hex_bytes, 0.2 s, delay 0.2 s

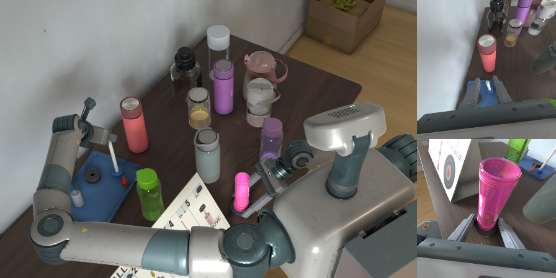R 68 1478 976, -68 69 -24, -33 0 94, 70. L -358 1280 1109, 19 80 57, 95 0 -31, 38. Base. Camera 2245, -2 76 65, 100 3 0

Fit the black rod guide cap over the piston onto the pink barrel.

8008008008008008008777998098DD800800800B42800800800
